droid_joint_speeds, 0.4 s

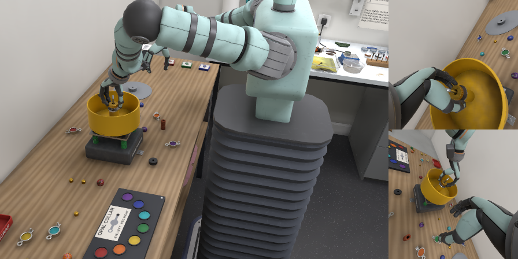R joints 44 43 -40 130 79 -105 72, 395 -85 252, 0 0 -100, 82 57 0, 50, tips 13 8 105, 20 71 105, 5 70 105. L joints 104 44 -119 103 74 -41 90, 495 94 191, -12 4 -99, -94 33 13, 36, tips 12 -15 104, 20 -64 105, 6 -64 105. Torso joints 342. Base. Camera 99 1081 822, 10 -82 -57, -98 -17 7

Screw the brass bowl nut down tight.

[-0.01, -0.01, 0.00, -0.01, -0.01, 0.00, -0.01, 0.38, 0.000, 0.000, 0.000, 0.000, 0.000, 0.000, 0.000, 0.000, 0.000, 0.22, -0.49, -0.14, -0.21, 0.86, -1.01, 2.02, 0.67, 0.000, -0.013, 0.000, 0.000, 0.010, 0.000, 0.000, 0.014, 0.000, 0.003, 0.000, 0.000, 0.000]
